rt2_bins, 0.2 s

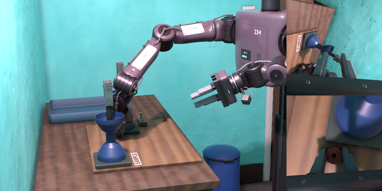R 588 -314 29, -3 -46 -89, -100 4 1, 33. L 482 158 278, 83 -42 -38, 48 16 86, 27. Base. Camera 1232 1384 683, -40 -88 -26, -90 42 -3

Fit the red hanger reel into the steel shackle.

0 126 131 145 128 128 128 206 128 128 128 128 128 128 193 128 128 128
